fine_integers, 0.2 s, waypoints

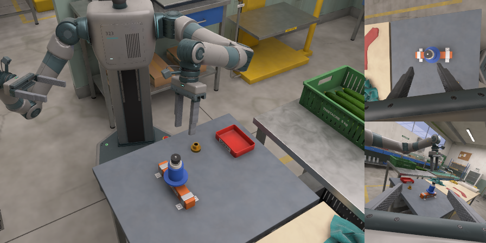R 452 -278 287, 37 93 -7, 92 -35 20, 128. L 724 191 282, 31 -11 -95, -84 -49 -22, 65. Base. Camera 1549 45 1049, -74 12 -66, 16 99 1
45194,-27768,28721,-14740,-12288,-15711,12800,72363,19054,28185,-26114,15527,-4972,6510,0,0,0

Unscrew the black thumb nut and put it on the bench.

45212,-27766,28686,-14725,-12300,-15726,12800,74108,17183,24839,-25592,17320,-2455,6510,-7,-3,-2
